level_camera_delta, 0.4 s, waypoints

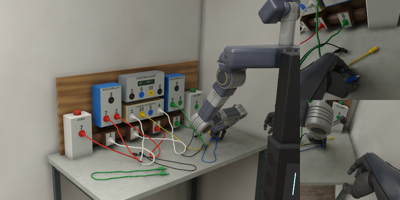R 641 652 1838, -33 94 8, -24 -16 96, 13, tips 14 27 125, 15 67 126, 6 44 75, -10 40 66, -21 39 60. L 405 754 1982, 9 95 31, 96 0 -28, 10, tips 15 -29 124, 15 -65 126, 7 -43 75, -10 -40 66, -21 -39 60. Base. Camera 769, 0 26 97, 100 -1 0

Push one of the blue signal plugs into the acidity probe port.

R500500501500500500501t500500500i500500500m500500500r500499500l500500500 L500503500500500500562t500541499i500460498m500500500r499500500l501500500
